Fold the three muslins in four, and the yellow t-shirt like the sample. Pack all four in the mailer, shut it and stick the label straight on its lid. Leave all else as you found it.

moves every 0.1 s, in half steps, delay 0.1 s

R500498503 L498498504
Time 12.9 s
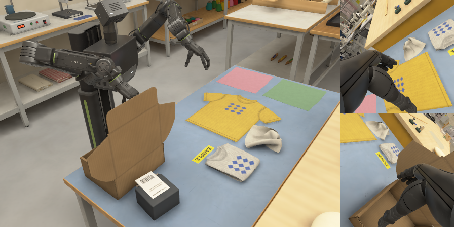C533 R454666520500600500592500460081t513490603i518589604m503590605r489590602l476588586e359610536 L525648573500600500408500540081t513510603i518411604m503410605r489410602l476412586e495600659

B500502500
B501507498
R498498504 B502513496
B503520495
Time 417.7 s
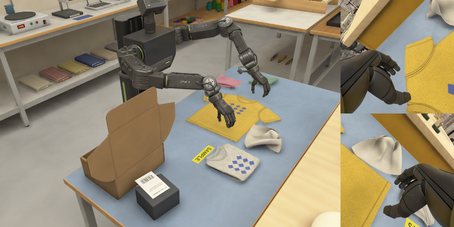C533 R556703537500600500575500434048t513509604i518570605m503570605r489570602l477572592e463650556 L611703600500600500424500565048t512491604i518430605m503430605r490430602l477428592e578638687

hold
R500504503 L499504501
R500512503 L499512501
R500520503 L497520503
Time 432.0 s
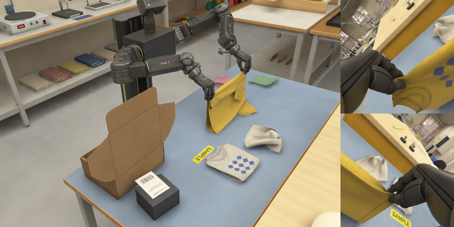C533 R539679554517598485574478436000t513530605i522541605m503544607r489539602l477540592e441641552 L593679616516598486426522564000t513469605i519457606m503459606r490462602l477461592e576625712

R451566541505500506500 L453566541504500504500e507520513
R452566542504500504500 L451564541504500504500
R452566542504500504500 L452566542504500504500
R452566542504500504500 L452566542505500506500
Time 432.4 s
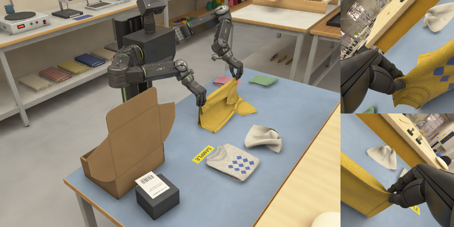C533 R531690560514598488574482435000t513530605i522541605m503544607r489539602l477540592e436645551 L585690623514598488426518564000t513469605i519458606m503459606r490462602l477461592e577629715

R452566542505500506500t503527489 L452566542
R452564542505500506500 L452564542504502504500
R450564544 L452564542503500506500e507530502
R453560541504500504500 L453560541503500506500
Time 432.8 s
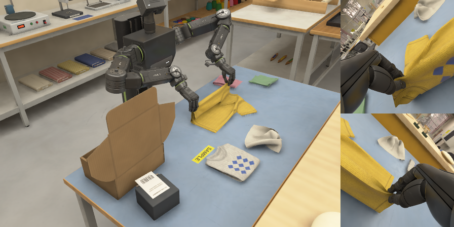C533 R521704569511599491575486435000t513530605i522541605m503544607r489539602l477540592e433651551 L575704631511599491425514565000t513469605i519458606m503459606r490462602l477461592e579635716

R458554537e493520498 L458554537
R465542530 L465542530503500503500
R471532525501500501500 L472532523
R482518516 L481518515
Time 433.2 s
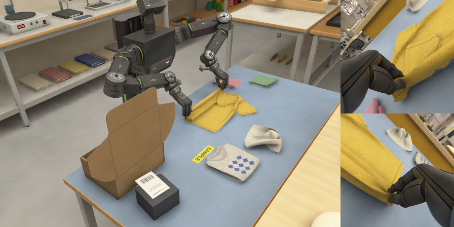C533 R514714575509599493575488435000t513530606i522541605m503544607r489539602l477540592e431656551 L568714638508599492425512565000t513469605i519458606m503459606r490462602l477461592e580640717

L491508508
R497500503
hold
hold
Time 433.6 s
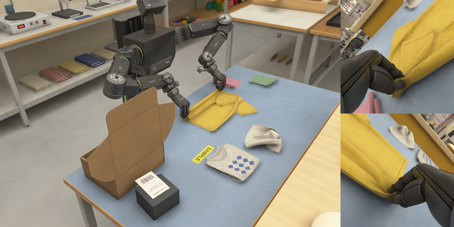C533 R512716577509599493575489435000t513530606i522541605m503544607r489539602l477540592e431657551 L566716639508599493425511565000t513469605i519458606m503459606r490462602l477461592e581642716

B499500500
B491500500
B479500500
B473500500
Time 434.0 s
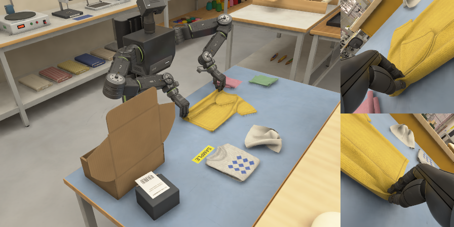C533 R510717578508599494575490434000t513530606i522541605m503544607r489539602l477540592e430657552 L564717641507599493425510565000t513469605i519458606m503459606r490462602l477461592e580642717

B477500500
hold
hold
hold
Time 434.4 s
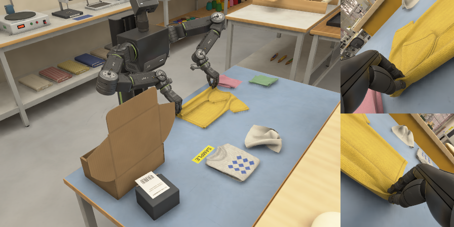C533 R503715585509599493575488435000t513530606i522541605m503544607r489539602l477540592e423657558 L557715647508599492425512565000t513469605i519458606m503459606r490462602l477461592e573642723

hold
hold
hold
hold
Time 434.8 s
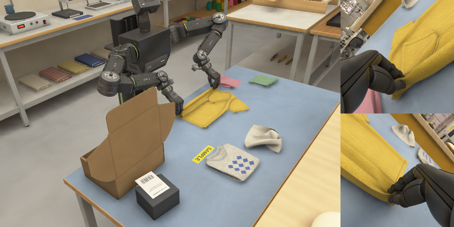C533 R504716584509599493575489435000t513530606i522541605m503544607r489539602l477540592e423657557 L558716646508599493425511565000t513469605i519458606m503459606r490462602l477461592e573642723

hold
hold
hold
R496498504501500501500t503526490i494490496m501491496 L496498504501500501500t502478491i497514494m501507496r500499500l500499500
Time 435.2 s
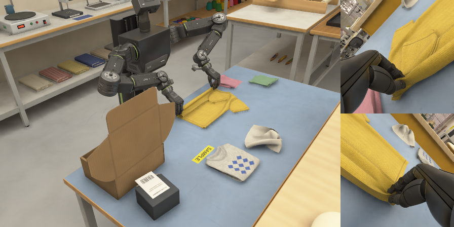C533 R504716584508599493575489435000t513530606i522541605m503544607r489539602l477540592e423657557 L558716646508599493425511565000t513469605i519458606m503459606r490462602l477461592e573642723

R494500505503500503500t501514495i495499499m500499498r499508501l498507501 L496500504503500503500t501489495i498504498m500498498r499492501l499495501
R494502505503500506500t501497499i497511501m500512500r498520502l498517501 L494502505504500504500t500505499i499489500m500488500r499479502l498483501
R493502507503500506500t501487499i500519500m500520500r499524501l500519500 L493502507505500506500t500514500i500482500m500481500r499481500l500477500
R491502508504500507500t501484499i499519499m501516498r501515499l501514499 L491502508505500506500t500516500i500481499m500484499r501488499
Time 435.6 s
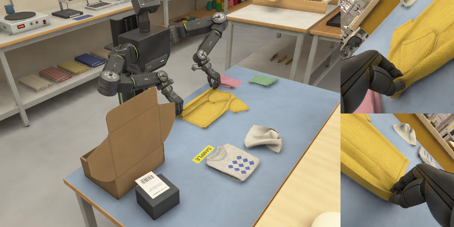C533 R503716584506600495575492434007t512530605i518547606m503551606r488552604l475551593e423657557 L557717647506600495425508565005t513470604i518453606m503452606r489448604l475450593e573642723

R490502510505500506500m501508499r502507498l501507499 L491500508504500504500t500511500m500489499r501493498l501492499
R490500510505498506500t500495500i499505500l501506499 L488500511504500504500i500496500m500495500l501497499
R488500511504500504500t500499500e501488499 L487500512504500504500t500501500r500497500
R485500511504500504500i500499500m500499500e503482500 L485500511505500506500e499498499
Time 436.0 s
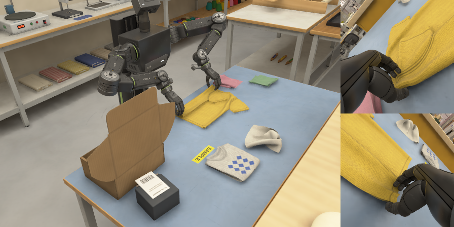C533 R502717586503600498576497435035t513515604i518563606m504563605r490563602l476563592e423656557 L556717648503600497424504565034t513484604i518437606m503438605r490438602l476437592e573641723

R484500512504500504500t500501500e503482500 L487500512e497494497
L491500508503500503500e499496499
R494498505 L494498505e499498499
hold
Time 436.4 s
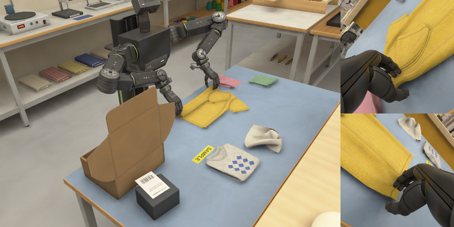C533 R499717588501600500576500434034t513516604i518562605m504562605r490563602l477565592e423654557 L554717650500600500424500565034t513484604i518438606m504437605r489437602l477436592e573640724

hold
hold
R500484503 L499486501
R500470503e500472500 L499470501500502500500
R500452500499500501500e503454503 L500452497500504500500
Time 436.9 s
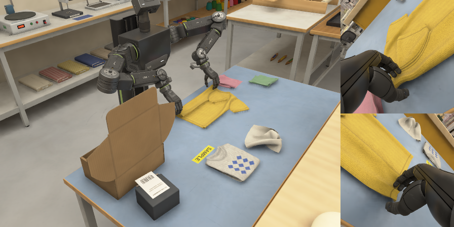C533 R499716588500600500576500435033t513516604i518562605m504562605r490563602l477565592e423653557 L554716650500600500424500565034t513484604i518438606m504437605r489437602l477436592e573640724

R506444495e505444506 L503442489500506500500
R520444481e507444507 L515440469500508500500
R535452467e508456506 L528446451500510500500
R544462459e513470505 L537454438500510500500
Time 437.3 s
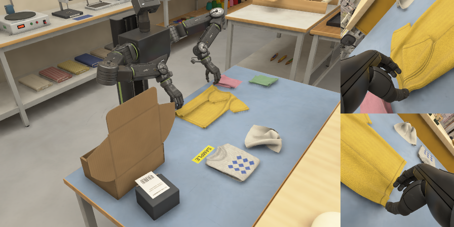C533 R501707587500600500576500434033t513516604i518562605m504562605r490563602l477565592e424644558 L555707648500600500426500568034t513484604i518438606m504437605r489437602l477436592e571635726

R548470455 L541466429500512500500
R550480456 L541478426500514500500
R550488456 L542488425499518499500
R548496458 L545496425499520499500e502496449
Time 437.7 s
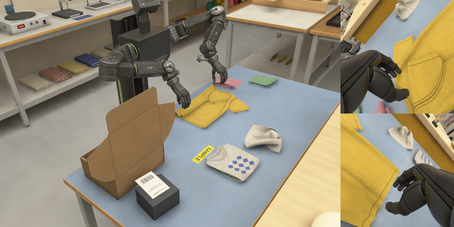C533 R511702578499600500576500435033t513516604i518562605m504562605r490563602l477565592e427640559 L563701634499600501433499574034t513484604i518438606m504437605r489437602l477436592e571630720

R548500458 L545500425499520499500
R547504459 L545504425499520499500
R545506460 L543506426497518500500
R542508463 L542508431497518500500
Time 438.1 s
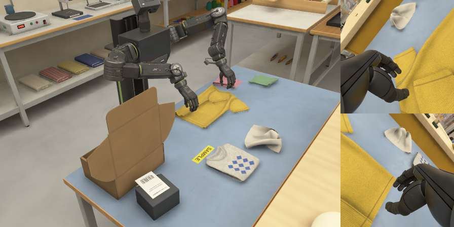C533 R520702570499600500576501435033t513516604i518562605m504562605r490563602l477565592e432640559 L571701620500600501443499582034t513484604i518438606m504437605r489437602l477436592e571630710

R538508467 L537508438499516499500e497514448
R531508474 L531508449499512499500e496512452
R523506481 L524508461499508499500
R512504489 L512506478
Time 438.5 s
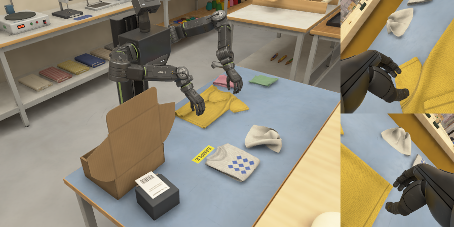C533 R526704564499600500576501435033t513516604i518562605m504562605r490563602l477565592e437641559 L578702608500600501450499587034t513484604i518438606m504437605r489437602l477436592e570632701

hold
hold
R499498501
L500500503
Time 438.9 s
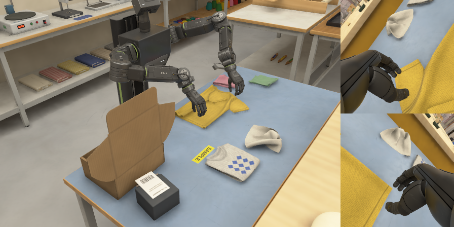C533 R528704563500600500576500435033t513516604i518562605m504562605r490563602l477565592e438642559 L579703606500600501451500587034t513484604i518438606m504437605r489437602l477436592e570633698

Rt500499500i500501500m500501500r500501500 L501500501500502500500t500502500i500497500m500498500r500497500l500497500
R504502499 L503502494500504500500
R510504493 L506506486500506500500m500498500
R517508486 L511512476500508500500
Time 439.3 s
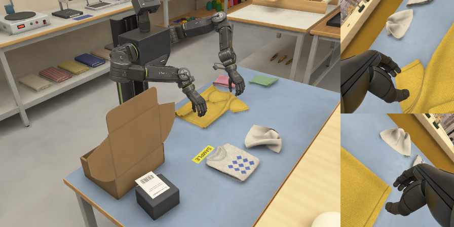C533 R528704562500600500576500435035t513516604i518563605m504563605r490564602l477565592e438642559 L579703606500600501453499588037t513485604i518435606m504436605r489435602l477433592e570634698

R520512481 L517516471499510499500
R523516478 L517522465497514500500
R526520478501500499500 L518524461497518500500
R525528480 L517532465499518501500
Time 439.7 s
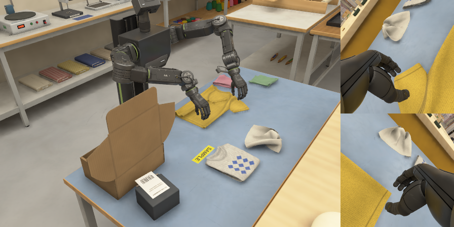C533 R532707559499600500576500435035t513516604i518563605m504563605r490564602l477565592e442643559 L582706600500600500459500591038t513486604i518435606m503435605r489434602l477433592e570637694

R523534481 L515538469499516499500
R516538485 L509542478499510499500
R512538489 L506540483e494528473
R507534496 L502532490
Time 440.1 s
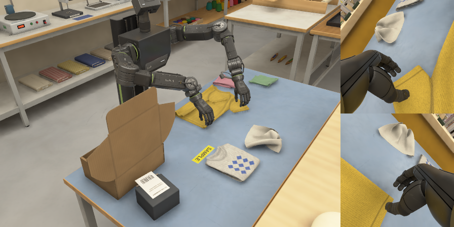C533 R536713555500600501576501435035t513516604i518563605m504563605r490564602l477565592e446647559 L585713594500600500468500595038t513486604i518435606m503435605r489434602l477433592e570645688

R504528499 L500524497
R500516500 L499516501
hold
L499500501
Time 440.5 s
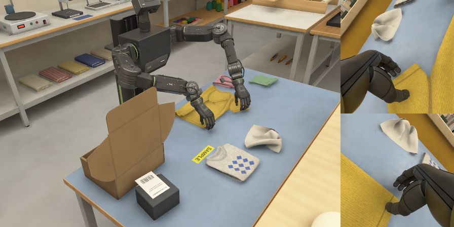C533 R537718554500600501576500434035t513516604i518563605m504563605r490564602l477565592e447650560 L585718593500600500468500595038t513486604i518435606m503435605r489434602l477433592e569647685

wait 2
R499500501 L499500501
R499504501 L499504501
R499508501 L499506501
R500510503 L499508501
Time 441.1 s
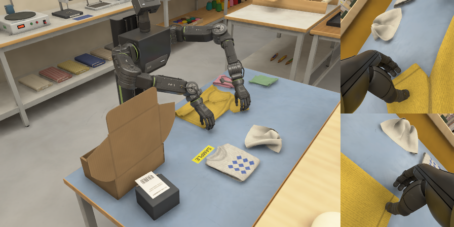C533 R537718554500600501576500434035t513516604i518563605m504563605r490564602l477565592e447650560 L585718593500600500468500595038t513486604i518435606m503435605r489434602l477433592e569648685

R500510503 L499508501
R500508503 L497510503
R497510503 L497510503
L499512501
